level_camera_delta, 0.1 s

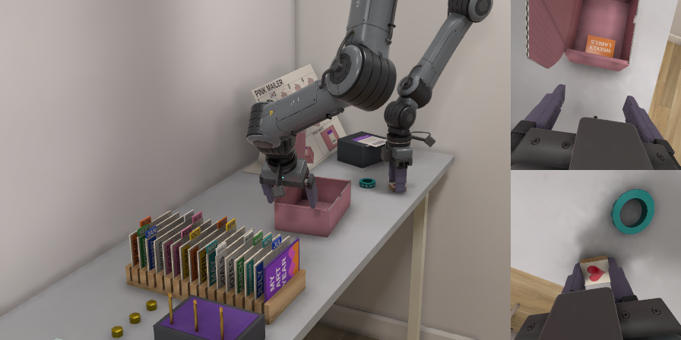R 388 754 1907, 0 100 0, -16 0 99, 39. L 70 640 1549, 18 87 46, 93 0 -36, 94. Base. Camera 1552, -1 34 94, 100 3 0

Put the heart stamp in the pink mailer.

R494471500500495500490 L500500500 B500500500
